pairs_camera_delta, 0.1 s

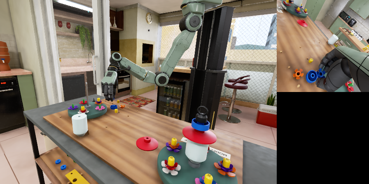R -166 33 859, -3 96 27, -22 26 -94, 29, tips 20 32 149, 31 80 150, 8 79 150, -13 49 71. Base. Camera 345, 3 -96 -26

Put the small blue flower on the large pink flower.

position x=-12 y=-4 z=-44 rotation rx=-0.5 ry=+1.5 rz=+0.2 grip=-15 thumb thumb_x=+0 thumb_y=+9 thumb_z=-2 index index_x=-1 index_y=-4 index_z=-1 middle middle_x=+0 middle_y=-4 middle_z=-1 ring ring_x=+0 ring_y=+0 ring_z=-2 | base forward=+0 left=+0 turn_left=+0.0
